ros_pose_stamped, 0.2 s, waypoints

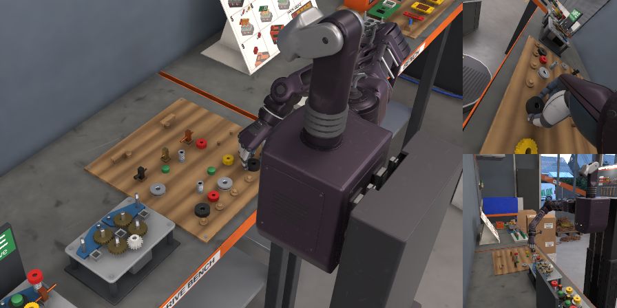R 354 -294 902, 0 0 -100, 33 94 0, 21, tips 12 16 105, 13 62 106, 6 36 62, -9 34 55, -18 33 50. Base. Camera -275 717 1990, 42 -61 -67, -81 -59 3
pose: {position: {x: 0.3540, y: -0.2943, z: 0.9015}, orientation: {x: 0.167, y: 0.986, z: 0.000, w: 0.000}}
gripper: {position: 0.0206}
thumb: {thumb_x: 0.0124, thumb_y: 0.0161, thumb_z: 0.1046}
index: {index_x: 0.0126, index_y: 0.0622, index_z: 0.1060}
middle: {middle_x: 0.0056, middle_y: 0.0364, middle_z: 0.0623}
ring: {ring_x: -0.0086, ring_y: 0.0335, ring_z: 0.0551}
little: {little_x: -0.0179, little_y: 0.0326, little_z: 0.0502}
base: {forward: 0.0000, left: 0.0000, turn_left: 0.000}

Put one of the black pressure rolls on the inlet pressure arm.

pose: {position: {x: 0.3541, y: -0.2944, z: 0.9015}, orientation: {x: 0.167, y: 0.986, z: 0.000, w: 0.000}}
gripper: {position: 0.0040}
thumb: {thumb_x: 0.0134, thumb_y: 0.0301, thumb_z: 0.1016}
index: {index_x: 0.0136, index_y: 0.0522, index_z: 0.1030}
middle: {middle_x: 0.0056, middle_y: 0.0364, middle_z: 0.0593}
ring: {ring_x: -0.0086, ring_y: 0.0335, ring_z: 0.0521}
little: {little_x: -0.0179, little_y: 0.0326, little_z: 0.0482}
